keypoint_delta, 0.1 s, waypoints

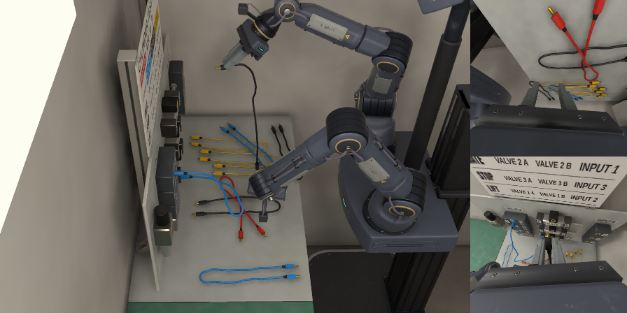R -16 949 1319, -69 71 -13, -23 -5 97, 13. L 113 1354 1200, 13 80 58, -97 -1 23, 39. Base. Camera 1466, 0 71 71, 100 0 0

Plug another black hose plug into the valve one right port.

R520527513501500505505502479 L496511512500495506501494508 B500500500
